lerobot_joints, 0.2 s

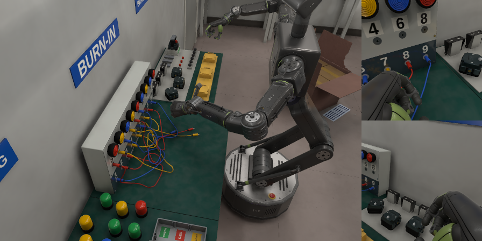R joints 41 95 -49 110 138 -31 -22, 440 -329 238, 13 55 -82, 92 24 31, 10, tips 18 29 106, 18 65 108, 7 43 74, -10 41 66, -21 39 59. L joints 65 66 -81 101 86 -30 35, 510 219 96, -6 -53 -85, -99 12 0, 9, tips 17 -30 106, 18 -65 108, 7 -43 75, -10 -40 66, -21 -39 59. Torso joints 403. Base. Camera 283 1298 1030, 15 -72 -67, -98 -21 1
{"right_j1.pos": 41.0, "right_j2.pos": 95.5, "right_j3.pos": -48.6, "right_j4.pos": 110.5, "right_j5.pos": 138.2, "right_j6.pos": -31.0, "right_j7.pos": -22.2, "right_grip.pos": 10, "right_thumb_x.pos": 17.7, "right_thumb_y.pos": 29.1, "right_thumb_z.pos": 106.1, "right_index_x.pos": 17.5, "right_index_y.pos": 64.5, "right_index_z.pos": 107.7, "right_middle_x.pos": 6.6, "right_middle_y.pos": 43.2, "right_middle_z.pos": 74.1, "right_ring_x.pos": -9.7, "right_ring_y.pos": 40.6, "right_ring_z.pos": 66.1, "right_little_x.pos": -21.3, "right_little_y.pos": 39.5, "right_little_z.pos": 59.3, "left_j1.pos": 64.5, "left_j2.pos": 65.5, "left_j3.pos": -81.4, "left_j4.pos": 100.9, "left_j5.pos": 85.6, "left_j6.pos": -30.4, "left_j7.pos": 34.7, "left_grip.pos": 10, "left_thumb_x.pos": 17.5, "left_thumb_y.pos": -29.6, "left_thumb_z.pos": 106.3, "left_index_x.pos": 17.5, "left_index_y.pos": -64.5, "left_index_z.pos": 107.7, "left_middle_x.pos": 6.6, "left_middle_y.pos": -43.4, "left_middle_z.pos": 74.7, "left_ring_x.pos": -10.0, "left_ring_y.pos": -39.9, "left_ring_z.pos": 66.4, "left_little_x.pos": -21.3, "left_little_y.pos": -38.8, "left_little_z.pos": 59.2, "t1.pos": 403.4, "forward.pos": 0.0, "left.pos": 0.0, "turn_left.pos": 0.0}

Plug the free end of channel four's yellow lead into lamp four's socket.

{"right_j1.pos": 41.1, "right_j2.pos": 95.5, "right_j3.pos": -48.6, "right_j4.pos": 110.5, "right_j5.pos": 138.2, "right_j6.pos": -31.0, "right_j7.pos": -22.2, "right_grip.pos": 10, "right_thumb_x.pos": 17.7, "right_thumb_y.pos": 29.2, "right_thumb_z.pos": 106.0, "right_index_x.pos": 17.3, "right_index_y.pos": 64.6, "right_index_z.pos": 107.7, "right_middle_x.pos": 6.6, "right_middle_y.pos": 43.4, "right_middle_z.pos": 74.0, "right_ring_x.pos": -9.7, "right_ring_y.pos": 39.9, "right_ring_z.pos": 66.9, "right_little_x.pos": -20.7, "right_little_y.pos": 39.5, "right_little_z.pos": 58.7, "left_j1.pos": 63.1, "left_j2.pos": 65.4, "left_j3.pos": -78.7, "left_j4.pos": 96.8, "left_j5.pos": 102.4, "left_j6.pos": -35.5, "left_j7.pos": 10.5, "left_grip.pos": 10, "left_thumb_x.pos": 17.4, "left_thumb_y.pos": -28.8, "left_thumb_z.pos": 105.9, "left_index_x.pos": 17.4, "left_index_y.pos": -64.3, "left_index_z.pos": 107.7, "left_middle_x.pos": 6.2, "left_middle_y.pos": -43.5, "left_middle_z.pos": 74.0, "left_ring_x.pos": -10.1, "left_ring_y.pos": -39.7, "left_ring_z.pos": 66.6, "left_little_x.pos": -21.0, "left_little_y.pos": -38.8, "left_little_z.pos": 59.2, "t1.pos": 403.4, "forward.pos": -0.1, "left.pos": 0.0, "turn_left.pos": 0.0}
